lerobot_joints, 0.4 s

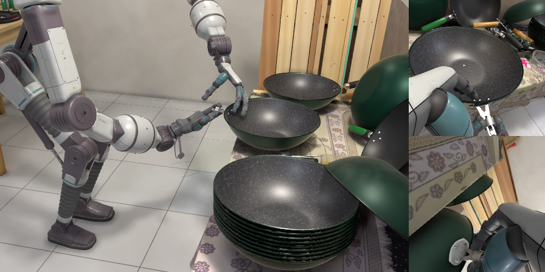R joints 46 15 -72 71 -126 -65 33, 617 85 631, 77 -22 60, 27 96 2, 19, tips 21 38 153, 30 76 154, 7 78 155. L joints 95 56 -103 105 65 -21 66, 628 115 658, -29 -59 -75, -96 14 25, 119, tips 20 14 152, 30 -119 155, 5 -151 151. Torso joints 394. Base. Camera 923 -1478 1347, -20 87 -46, 97 23 2
{"right_j1.pos": 45.6, "right_j2.pos": 14.9, "right_j3.pos": -72.4, "right_j4.pos": 70.9, "right_j5.pos": -125.8, "right_j6.pos": -65.5, "right_j7.pos": 32.7, "right_grip.pos": 16, "right_thumb_x.pos": 21.1, "right_thumb_y.pos": 37.8, "right_thumb_z.pos": 152.8, "right_index_x.pos": 29.6, "right_index_y.pos": 76.2, "right_index_z.pos": 154.1, "right_middle_x.pos": 6.6, "right_middle_y.pos": 77.8, "right_middle_z.pos": 154.6, "left_j1.pos": 95.2, "left_j2.pos": 55.6, "left_j3.pos": -103.2, "left_j4.pos": 105.3, "left_j5.pos": 65.5, "left_j6.pos": -21.2, "left_j7.pos": 66.4, "left_grip.pos": 100, "left_thumb_x.pos": 20.1, "left_thumb_y.pos": 13.5, "left_thumb_z.pos": 151.8, "left_index_x.pos": 29.9, "left_index_y.pos": -118.7, "left_index_z.pos": 155.2, "left_middle_x.pos": 5.4, "left_middle_y.pos": -151.4, "left_middle_z.pos": 150.8, "t1.pos": 393.9, "forward.pos": 0.0, "left.pos": 0.0, "turn_left.pos": 0.0}

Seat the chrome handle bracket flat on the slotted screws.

{"right_j1.pos": 45.3, "right_j2.pos": 14.1, "right_j3.pos": -71.9, "right_j4.pos": 70.5, "right_j5.pos": -125.4, "right_j6.pos": -66.3, "right_j7.pos": 32.5, "right_grip.pos": 3, "right_thumb_x.pos": 22.3, "right_thumb_y.pos": 47.8, "right_thumb_z.pos": 150.2, "right_index_x.pos": 29.3, "right_index_y.pos": 70.4, "right_index_z.pos": 152.4, "right_middle_x.pos": 6.8, "right_middle_y.pos": 74.2, "right_middle_z.pos": 153.4, "left_j1.pos": 95.2, "left_j2.pos": 55.5, "left_j3.pos": -103.2, "left_j4.pos": 105.3, "left_j5.pos": 65.4, "left_j6.pos": -21.2, "left_j7.pos": 66.5, "left_grip.pos": 100, "left_thumb_x.pos": 19.6, "left_thumb_y.pos": 13.7, "left_thumb_z.pos": 151.3, "left_index_x.pos": 30.0, "left_index_y.pos": -120.1, "left_index_z.pos": 154.2, "left_middle_x.pos": 5.4, "left_middle_y.pos": -151.1, "left_middle_z.pos": 150.2, "t1.pos": 393.9, "forward.pos": -0.1, "left.pos": 0.0, "turn_left.pos": 0.0}
